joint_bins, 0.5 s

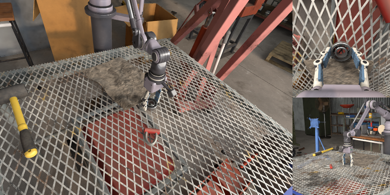R joints -39 65 138 0 89 -11, 448 364 17, 1 1 -100, 76 -64 0, 61. Camera 945 345 553, -70 -1 -72, -14 98 13

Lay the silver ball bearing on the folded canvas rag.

130 89 120 127 131 131 114
